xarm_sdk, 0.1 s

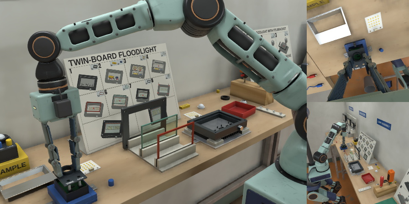R 390 470 91, -13 0 -99, -2 -100 0, 32. Base. Camera -226 703 483, 73 -59 -35, -63 -77 0
arm.set_servo_cartesian([390.0, 469.7, 91.2, 180.0, 7.6, -1.4])
arm.set_gripper_position(199)
base.move(0.0, 0.0, 0.0)

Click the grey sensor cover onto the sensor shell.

arm.set_servo_cartesian([389.5, 469.3, 83.7, 179.9, 7.5, -1.2])
arm.set_gripper_position(2)
